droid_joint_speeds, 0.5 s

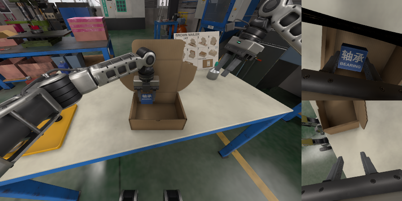R joints 90 45 -63 62 97 -109 -68, 529 -307 248, -3 34 -94, 100 0 -3, 45. L joints 80 9 -77 69 77 -98 59, 511 19 103, 0 0 -100, 1 -100 0, 58. Torso joints 337. Base. Head 0 43. Camera 123 -1 450, 73 0 -68, 0 -100 0

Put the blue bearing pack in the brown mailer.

[0.00, 0.00, 0.00, 0.00, 0.00, 0.00, 0.00, 0.59, -0.25, -0.07, -0.10, -0.17, -0.19, 0.26, -0.08, 0.51, 0.000, 0.000, 0.000, 0.000, 0.00, 0.00]
